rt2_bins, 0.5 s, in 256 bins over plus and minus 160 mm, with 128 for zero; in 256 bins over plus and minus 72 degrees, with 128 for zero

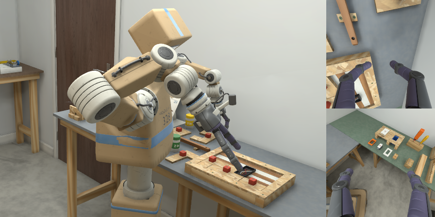R 322 -433 1281, 68 -7 -73, -4 -100 6, 126, tips 0 -74 146, 0 74 147. L 339 541 972, 29 11 -95, 59 76 27, 43, tips 0 30 146, 0 -30 146. Base. Camera 223 -1330 1675, -10 95 -31, 99 13 7

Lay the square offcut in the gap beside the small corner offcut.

0 128 128 128 128 128 128 0 128 128 128 128 128 128 105 212 127 139 148 130 166 128 128 128 128 128 128 128 128 128
